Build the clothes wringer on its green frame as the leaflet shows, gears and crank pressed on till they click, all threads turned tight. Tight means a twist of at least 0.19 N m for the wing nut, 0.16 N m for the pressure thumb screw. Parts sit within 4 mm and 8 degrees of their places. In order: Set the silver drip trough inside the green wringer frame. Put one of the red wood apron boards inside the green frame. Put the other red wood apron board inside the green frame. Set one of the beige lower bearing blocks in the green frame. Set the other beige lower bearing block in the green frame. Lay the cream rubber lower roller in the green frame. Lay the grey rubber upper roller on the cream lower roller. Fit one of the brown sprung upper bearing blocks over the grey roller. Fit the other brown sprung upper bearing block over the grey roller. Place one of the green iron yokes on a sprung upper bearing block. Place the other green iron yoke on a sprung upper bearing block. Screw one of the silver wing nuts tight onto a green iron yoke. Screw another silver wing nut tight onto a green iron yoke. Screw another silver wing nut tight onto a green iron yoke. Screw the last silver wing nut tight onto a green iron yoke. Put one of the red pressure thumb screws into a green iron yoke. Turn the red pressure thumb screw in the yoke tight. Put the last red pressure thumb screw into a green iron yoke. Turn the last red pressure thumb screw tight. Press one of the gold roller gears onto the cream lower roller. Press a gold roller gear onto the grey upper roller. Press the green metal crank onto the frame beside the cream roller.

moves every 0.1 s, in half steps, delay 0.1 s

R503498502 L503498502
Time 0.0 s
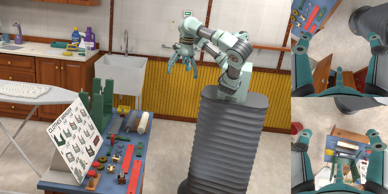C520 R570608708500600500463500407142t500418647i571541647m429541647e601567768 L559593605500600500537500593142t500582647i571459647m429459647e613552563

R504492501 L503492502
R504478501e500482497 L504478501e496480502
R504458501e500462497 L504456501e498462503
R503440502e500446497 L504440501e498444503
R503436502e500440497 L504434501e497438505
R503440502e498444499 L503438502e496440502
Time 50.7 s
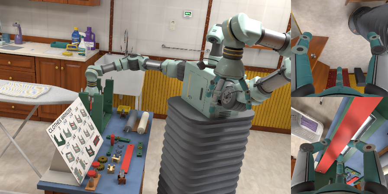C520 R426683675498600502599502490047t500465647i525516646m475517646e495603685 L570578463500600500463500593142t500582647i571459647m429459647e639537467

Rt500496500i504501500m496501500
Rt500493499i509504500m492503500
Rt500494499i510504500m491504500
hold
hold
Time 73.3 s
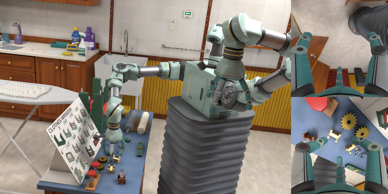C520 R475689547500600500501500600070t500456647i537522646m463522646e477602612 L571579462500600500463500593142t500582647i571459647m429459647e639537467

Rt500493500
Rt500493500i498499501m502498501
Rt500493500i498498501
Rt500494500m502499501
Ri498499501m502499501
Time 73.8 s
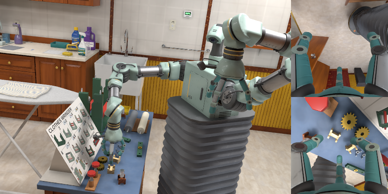C520 R475689547500600500501500600074t500444647i534520648m466520648e477602612 L571579462500600500463500593142t500582647i571459647m429459647e639537467

Ri498499501m502499501
Ri498499501m502499501
Ri498499501m502499501
Ri498499501m502498501
Ri497498500m503498500
Ri497498500m504498500
R500502503i495497500m505497500
R502518504i495497500m505497500
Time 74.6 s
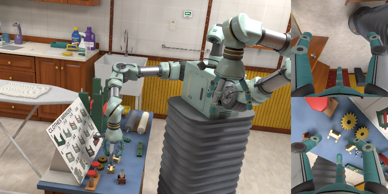C520 R475689547500600500501500600068t500442647i529517650m471517650e477602612 L571579462500600500463500593142t500582647i571459647m429459647e639537467

R501538506500498500500i495497499m505497499
R501558506i495497499m506497499
R500566503i495497499m505497499
R500560503i496497499m505497499
R502546501i496497499m505497499
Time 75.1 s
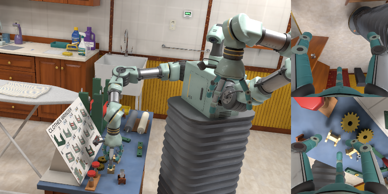C520 R475698548500600500500500600056t500442647i522513649m478512649e478608611 L571579462500600500463500593142t500582647i571459647m429459647e639537467

R503526502i496498499m505497499
R503512502i496498500m505497499
Ri496498500m505497499
Ri496498499m504498499
R500496503i495497498
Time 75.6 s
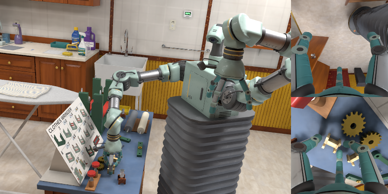C520 R475704548500600500500500600046t500442647i517509648m486508647e479613610 L571579462500600500463500593142t500582647i571459647m429459647e639537467

Ri496498499
hold
R500496503
hold
R500496503
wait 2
Rt500511500
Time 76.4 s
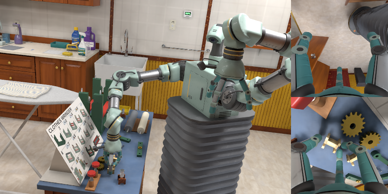C520 R475704548500600500500500600041t500442647i512507647m488507647e479612610 L571579462500600500463500593142t500582647i571459647m429459647e639537467

hold
Rt500511500
Rt500509500
Rt500508500
Rt500508500
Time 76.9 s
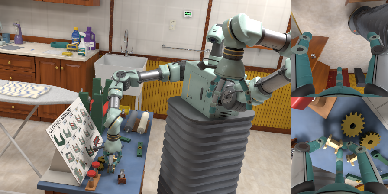C520 R475704548500600500500500600032t500456647i511507647m488507647e479612610 L571579462500600500463500593142t500582647i571459647m429459647e639537467

Rt500509499i501499499m500498499
Rt500509499i501497499m501497499
Ri501496499m501495499
Ri500494499m501493499
Rm502493498
hold
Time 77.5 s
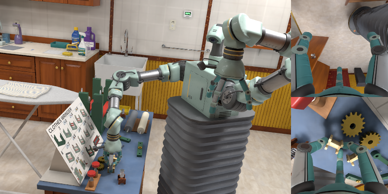C520 R475704548500600500500500600031t500459648i512508647m488508647e479612610 L571579462500600500463500593142t500582647i571459647m429459647e639537467

hold
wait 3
R502500501
hold
hold
hold
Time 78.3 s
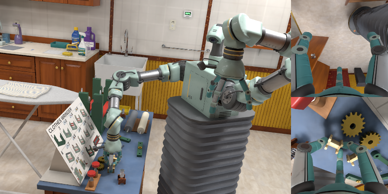C520 R475704548500600500500500600031t500459648i513508647m489508647e479612610 L571579462500600500463500593142t500582647i571459647m429459647e639537467

R499478512
R491454526
R476426554500502500500
R464410582500504500500
R453398607
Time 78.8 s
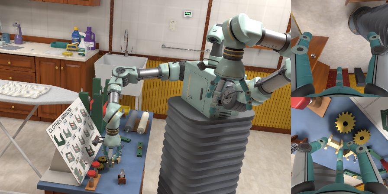C520 R473697553500600500500500600031t500458648i513508647m489508647e477608614 L571579462500600500463500593142t500582647i571459647m429459647e639537467

R450394619500504500500
R447392622500504500500
R447392622
R447390619500504500500
R447390619
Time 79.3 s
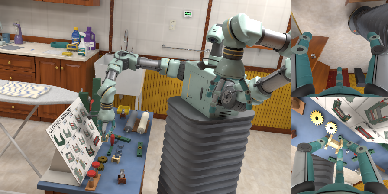C520 R462674577500600499503501600031t500458648i513507647m489508647e476591639 L571578462500600500463500593142t500582647i571459647m429459647e639537467

R448392620501504498500
R448392620503504500500
R448392620
R447392619502504501500
R446398624500504500500
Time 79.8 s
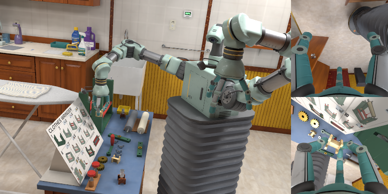C520 R450651603500600500506500600031t500458648i513507647m489508647e483578661 L571578462500600500463500593142t500582647i571459647m429459647e639537467

R445404625500504500500
R445418633501504498500
R445434633
R451458624502504501500
R459478606
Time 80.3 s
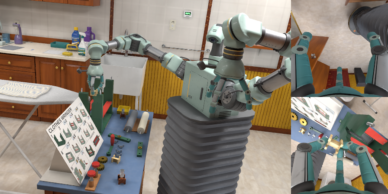C520 R438634630500600500509500600031t500458648i513507647m489508647e492571675 L571578462500600500463500593142t500582647i571459647m429459647e639537467

R473506572502502501500
R487526540
R497528515
Re494520501
hold
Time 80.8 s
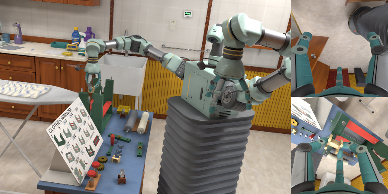C520 R433636642500600500510500600031t500458648i513507647m489508647e494573679 L570578462500600500463500593142t500582647i571459647m429459647e639537467

L504498501
hold
R503500500
R501514496497502500500
R501534491496504499500
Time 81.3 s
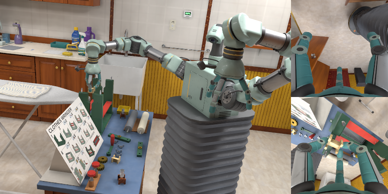C520 R433637642500600500510500599031t500458648i513507647m489508647e494574679 L571578462500600500463500593142t500582647i571459647m429459647e639537467

R500556493
R502568497
R503566500
R504556501
R503546500
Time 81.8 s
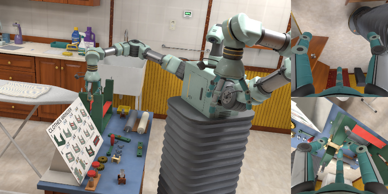C520 R433649641500600498512501599031t500458648i513507647m489508647e492580679 L570578462500600500463500593142t500582647i571459647m429459647e639537467

R503540500
R502532497
R502524497
R502514497
R502506497
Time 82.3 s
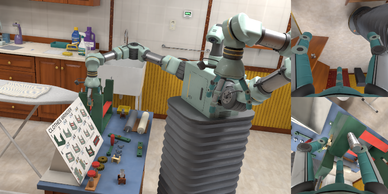C520 R433657641500600498512502599031t500459648i513508647m489508647e492584679 L571578463500600500463500593142t500582647i571459647m429459647e639537467

hold
hold
Rt500492500i499499500
Rt500490500i498498499
Rt500490500i497496499
Rt500490500
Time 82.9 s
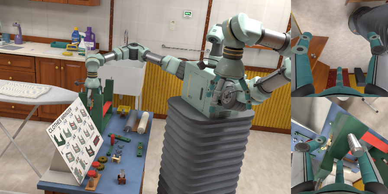C520 R433658641500600498512502599035t500451648i512508647m489507647e491585679 L570578463500600500463500593142t500582647i571459647m429459647e639537467

Rt500490499i497495498
Rt500490499i498495498
Rt500490499i499495498
Rt500490498i500495498
Rt500490498i501495498
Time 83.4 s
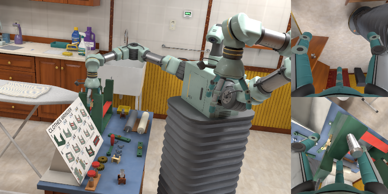C520 R433658641500600498512502599045t500435647i511507647m489507647e491585679 L570578463500600500463500593142t500582647i571459647m429459647e639537467

Rt500490498i501496499
Rt500491497
hold
hold
R501498498468500504500
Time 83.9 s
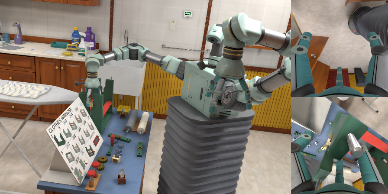C520 R433658641500600498512501599054t500422643i512507646m489507646e491585679 L570578463500600500463500593142t500582647i571459647m429459647e639537467

R503504502438500507500
R504520508415502508500
R505536511410500509500
R503544510413500509500
R501544506421500510500
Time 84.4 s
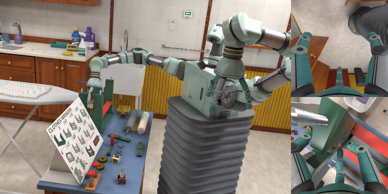C520 R434662642497589454511546588054t500422643i512507646m491507646e500595691 L571578463500600500463500593142t500582647i571459647m429459647e639537467

R499548502438502507500t500491496i499500500
R500554500455502507500i499502501
R501560498470502504500t500492497i498503501
R503558500483502503500t500496499i500501501
R503544502492500501500t500497499
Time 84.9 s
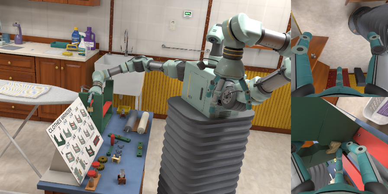C520 R433673642493565425509576565057t500412639i511508647m492503644e503608694 L570578462500600500463500593142t500582647i571459647m429459647e639537467

R504526508t500497499i501499500
R503510512t500497499
R506502516t500497499
R505498513t500497499
hold
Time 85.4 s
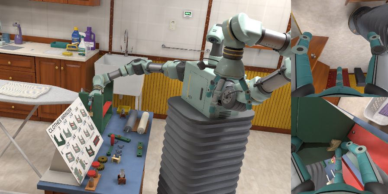C520 R434678644493563423508577563061t500407638i511507647m490502645e502612692 L571578462500600500463500593142t500582647i571459647m429459647e639537467

Rt500497499
hold
Rt500497499
hold
Rt500497499
R502496497
Rt500497499
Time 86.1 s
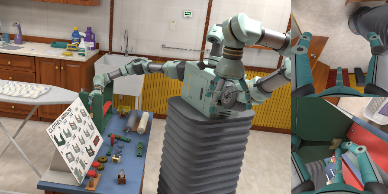C520 R434678645492563423509577563065t500401635i511507647m490502645e503612693 L570578463500600500463500593142t500582647i571459647m429459647e639537467

R502496497t500497499
Rt500497498
Rt500496498
Rt500497498
R503496500t500497498
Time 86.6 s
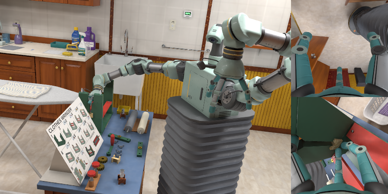C520 R434678645492563423509577563069t500396633i511507647m490502645e503612693 L570578463500600500463500593142t500582647i571459647m429459647e639537467

R504484505t500539514m498505502
R504462518503500500500t500544515
R507434539513500499500t500538509e512452521
R508412565528500498500t500513502i496498498m503499498e521438530
R510406576545500495500t500509501i492495496m508496496e524428529
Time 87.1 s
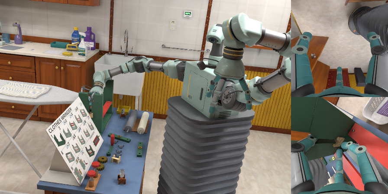C520 R434672648493567426508575566043t500438647i511507647m489506647e504609694 L571578462500600500463500593142t500582647i571459647m429459647e639537467

R513416578565500492500t500510500i489493493m511494493
R512434573579500490500m509495495
R508448567587500491500t500506500i493497496m507497496
R509446553579504492500t500505500i505506504m494505504
R514436532562512493500t500512500i506506504
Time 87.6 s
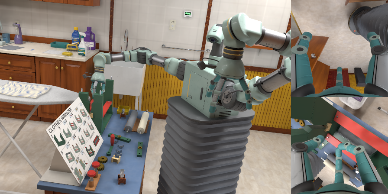C520 R436658666497594467512534593026t500449647i506501643m494501643e507595698 L571578463500600500463500593142t500582647i571459647m429459647e639537467

R530420502539526491500t500512500i505505503m495505503
R553406471520540492500t500512500
R571412442510550493500t500513499
R581436418505554493500t500513499
R577478395503556492500t500513500
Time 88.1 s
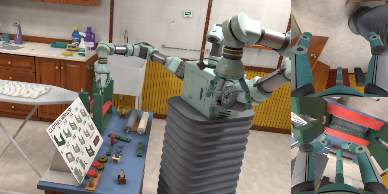C520 R445641663498599490536510593023t500468647i512507647m489507647e509588699 L571578463500600500463500593142t500582647i571459647m429459647e639537467

R567518378503556492500t500512500
R557548369503558492500t500512500e463502469
R553560363502558494500t500502499i496498498m504498498e449506454
R553564363502558497500t500503497i492495495m508495495e442508444
R553564363502558497500t500501500i499500500m501500500e436514435
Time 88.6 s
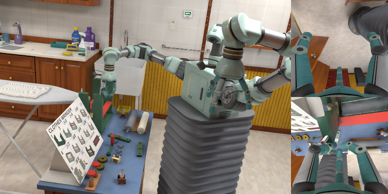C520 R458647637499600493571505571011t500482646i510506646m490506646e505587696 L570578462500600500463500593142t500582647i571459647m429459647e639537467

R552564365502558497500t500505499i497499499m502499499e429520420
R552566365501560496500t500508498i494497497m506497497e427524409
R552566365502560497500t500508497i491495495m509495495
R552566365502560497500t500499502i505503502m495503502
R552564365502558497500
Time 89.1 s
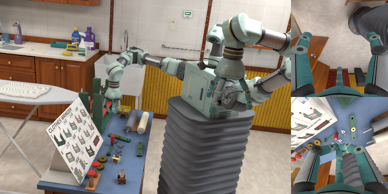C520 R469662608500600496594502535000t500490644i506503644m494502644e491591679 L571578462500600500463500593142t500582647i571459647m429459647e639537467

R552564365501558498500
R552566365501558498500
R552566365503558500500m499501501
R550564371503556500500
R547560379503554500500
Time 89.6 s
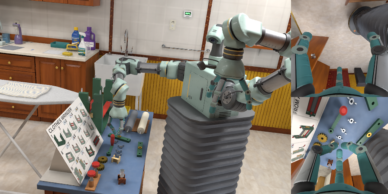C520 R479676578500600499600500494011t500487646i511507646m488507646e478603652 L571578462500600500463500593142t500582647i571459647m429459647e639537467

R537558403502544501500
R525556437500528500500
R514544470500514500500
R506526492
hold
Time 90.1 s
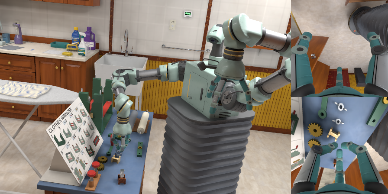C520 R485688562500600501595500469011t500487646i511507646m488507647e477615631 L571579462500600500463500593142t500582647i571459647m429459647e639537467

hold
hold
hold
hold
hold
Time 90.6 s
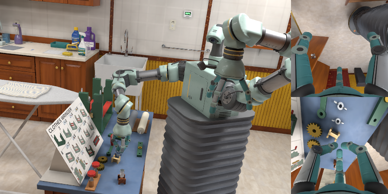C520 R485689562500600500595500469011t500487646i511507646m488507647e477616630 L571579462500600500463500593142t500582647i571459647m429459647e639537467

R500498507
hold
hold
R500498503
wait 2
Rt500496499
Rt500495500
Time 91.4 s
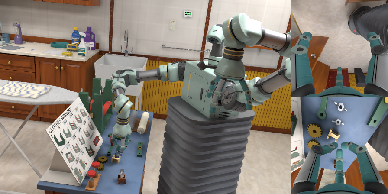C520 R485689562500600500595500469011t500487646i511507646m488507647e477616631 L571579462500600500463500593142t500582647i571459647m429459647e639537467

Rt500494501
Rt500492502
Rt500493501
Rt500493501
Rt500493501
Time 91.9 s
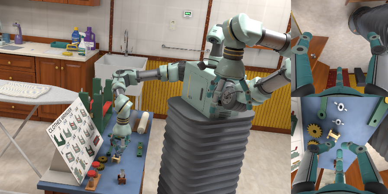C520 R485689562500600500595500469017t500477648i511507646m488507647e477616631 L571579462500600500463500593142t500582647i571459647m429459647e639537467

Rt500493501
Rt500493501
Rt500493500
Rt500494500
Rt500494500
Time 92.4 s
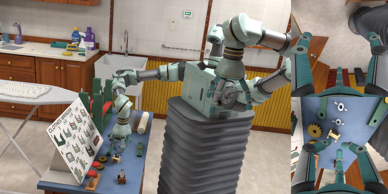C520 R485689562500600500595500469025t500466649i511507646m488507647e477616631 L571579462500600500463500593142t500582647i571459647m429459647e639537467

Rt500493500
R500500503t500493500
R500518503t500493500
R499538502t500493499
R499558502t500494499
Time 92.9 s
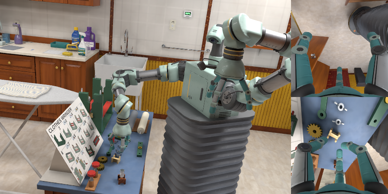C520 R485690562500600500595500469032t500456649i511507646m488507647e477617631 L571579462500600500463500593142t500582647i571459647m429459647e639537467

R499566502t500494499
R500562503t500493499
R500548503t500493499
R500528503t500495499
hold
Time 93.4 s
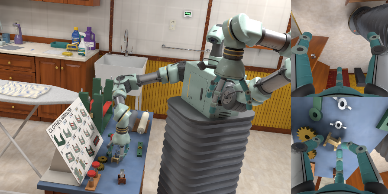C520 R484703562500600500595500469039t500445647i511507646m488507647e480625630 L571579462500600500463500593142t500582647i571459647m429459647e639537467

hold
hold
Rt500511500
Rt500510500
Rt500509500
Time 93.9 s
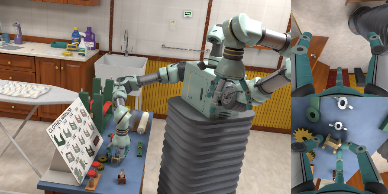C520 R484704562500600500595500469036t500448647i511507646m488507647e480626630 L571579462500600500463500593142t500582647i571459647m429459647e639537467

Rt500507501
Rt500506501
Rt500507500
Rt500508500i501500501
Ri501499501m500498500
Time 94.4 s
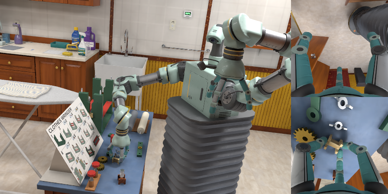C520 R484704562500600500595500469031t500457648i512508646m488508647e480626630 L571579462500600500463500593142t500582647i571459647m429459647e639537467

Ri501497500m500497499
Ri500495500m500495499
Ri500494499m500494498
Ri499494498
hold
R502494504
R503478510497502500500
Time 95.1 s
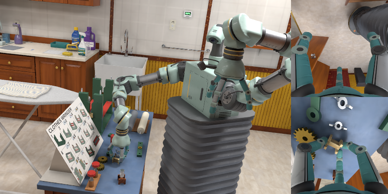C520 R484704562500600500595500469031t500457648i511507647m488507646e480626630 L571579462500600500463500593142t500582647i571459647m429459647e639537467

R503454520497506500500
R507428545500516500500
R509410573500524500500
R509402597500532500500
R504402611500534500500
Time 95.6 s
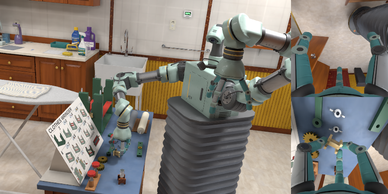C520 R485694568500600500593500462031t500457648i512507647m488507646e479620637 L571579462500600500463500593142t500582647i571459647m429459647e639537467

R496408620501536498500e515436621
R485412624501536498500
R475420627501536498500
R466428630500536500500
R458436635500536500500
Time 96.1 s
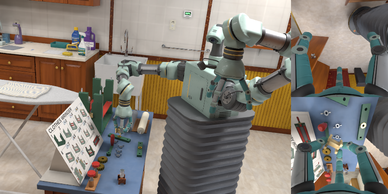C520 R484675593500600500580500440031t500457648i512506647m488507646e483607663 L571578462500600500463500593142t500582647i571459647m429459647e639537467

R453442638500536500500
R449444640501536498500
R446446641501536498500
R445446640502536501500
R446446638502536501500
